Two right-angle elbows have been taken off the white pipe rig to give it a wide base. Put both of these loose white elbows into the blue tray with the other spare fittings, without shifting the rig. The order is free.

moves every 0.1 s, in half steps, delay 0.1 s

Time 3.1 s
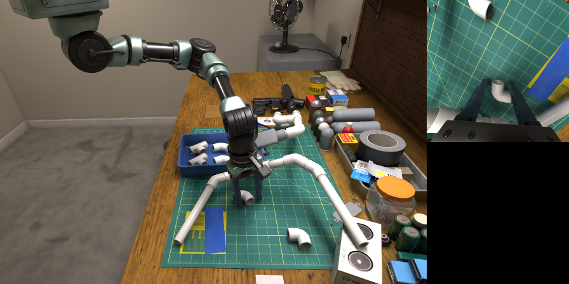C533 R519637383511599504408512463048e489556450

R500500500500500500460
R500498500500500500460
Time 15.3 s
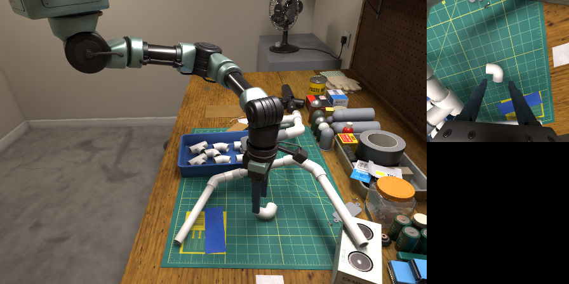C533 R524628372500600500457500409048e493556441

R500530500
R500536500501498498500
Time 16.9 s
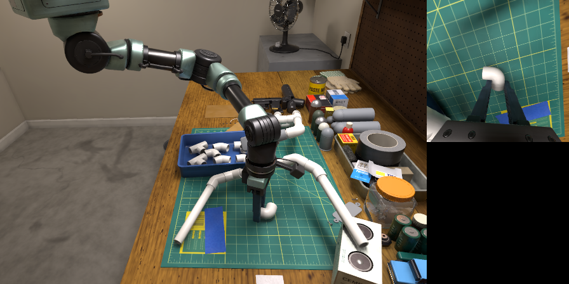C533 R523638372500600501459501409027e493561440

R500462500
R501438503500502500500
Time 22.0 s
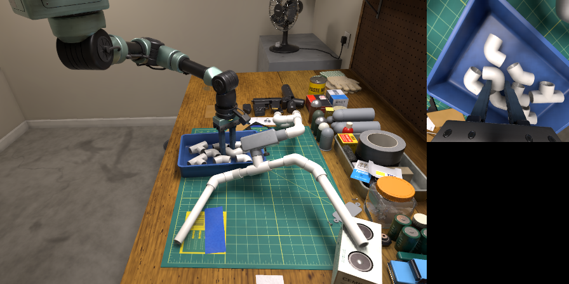C533 R507637440500600500417500445036e447560484

hold
R500488500
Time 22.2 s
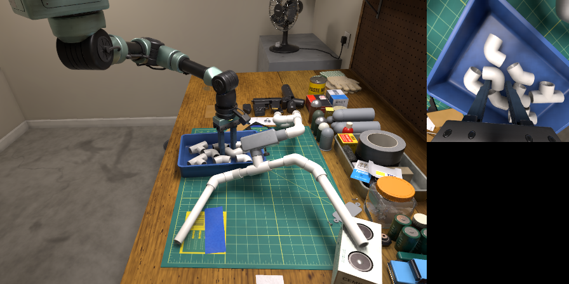C533 R507637440500600500417500445034e447560484

R500470500
R498450499
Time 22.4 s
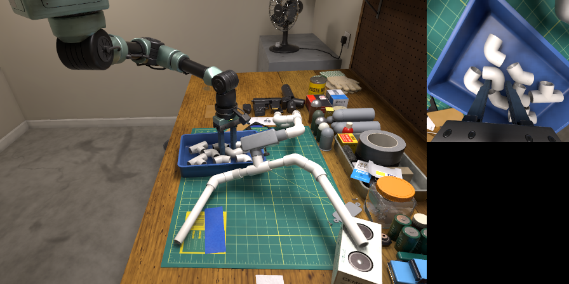C533 R507635440500600500417500445034e447558484

R500434500
R500444500
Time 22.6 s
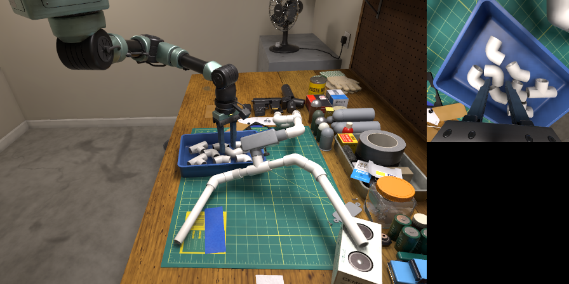C533 R507629440501600500417501445034e447555485

R500474500
R500494500
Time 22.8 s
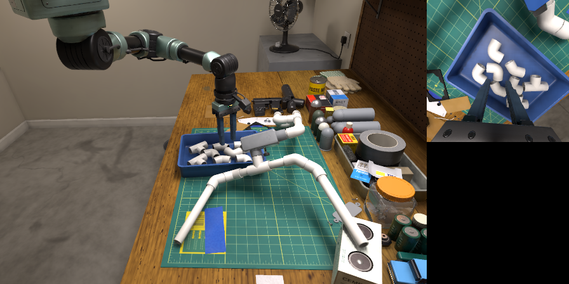C533 R507623440501600500417501445034e447553486

Re501504498
hold
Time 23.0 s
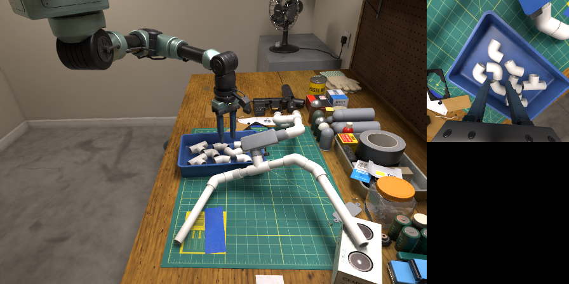C533 R507623440500600500417500445034e447553486

hold
R500456500500500500540
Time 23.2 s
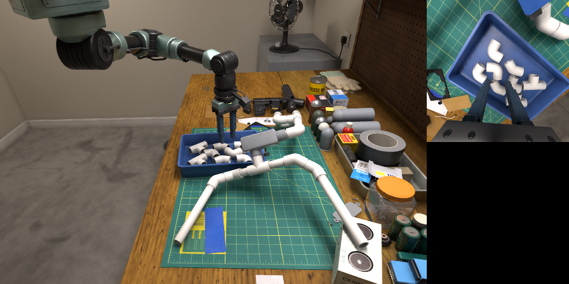C533 R507623440500600500417500445034e447553486

R500412500500500500540
R500400500500500500540
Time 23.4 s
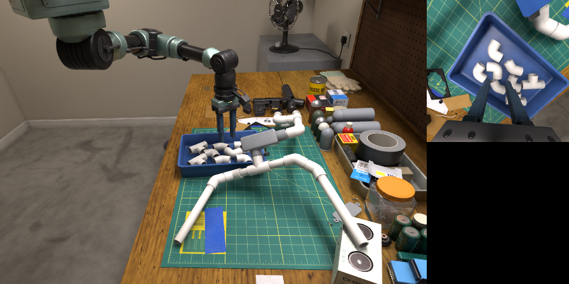C533 R507616440501600500417501445040e447548486

R500410500500500500532e506460501
R500446500e505482499
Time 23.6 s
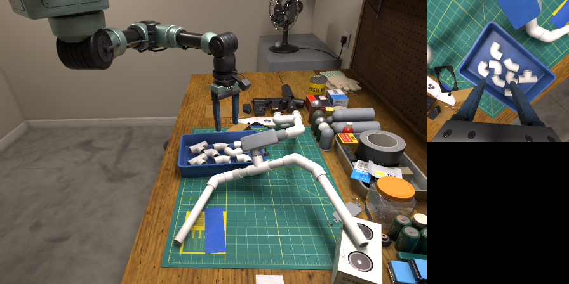C533 R507605440501600500417501445069e447544487

R500482500e503492499
Re500498500
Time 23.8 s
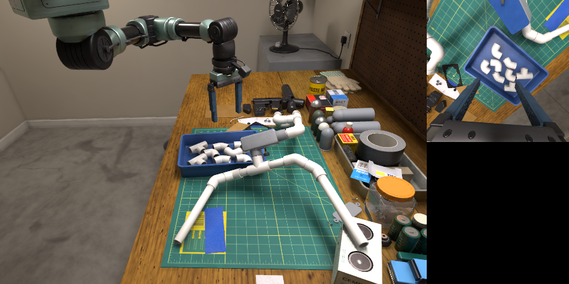C533 R507601440501600500417501445080e448543487

hold
hold
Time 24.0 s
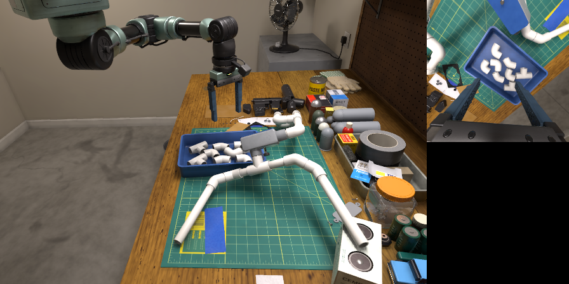C533 R507601440501600500417501445080e448543487

hold
hold
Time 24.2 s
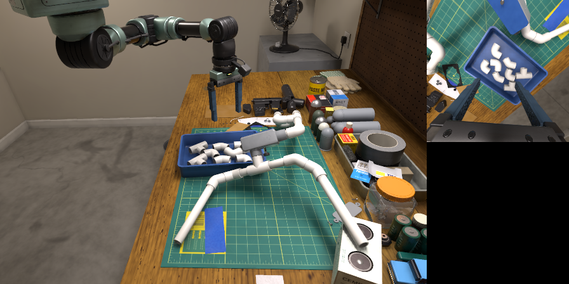C533 R507601440501600500417501445080e448543487

hold
hold
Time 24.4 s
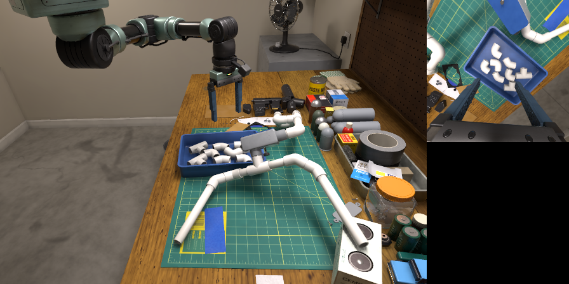C533 R507601440501600500417501445080e448543487

hold
hold
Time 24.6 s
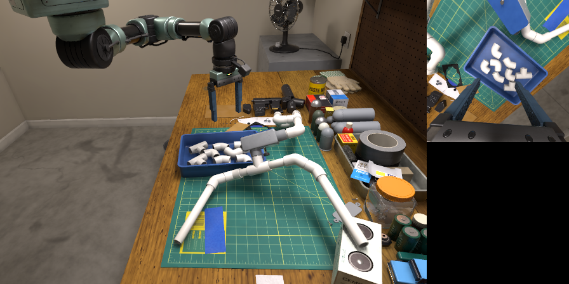C533 R507601440501600500417501445080e448543487

hold
hold
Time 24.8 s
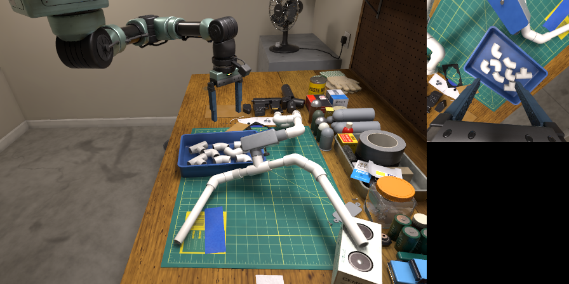C533 R507601440501600500417501445080e448543487

done
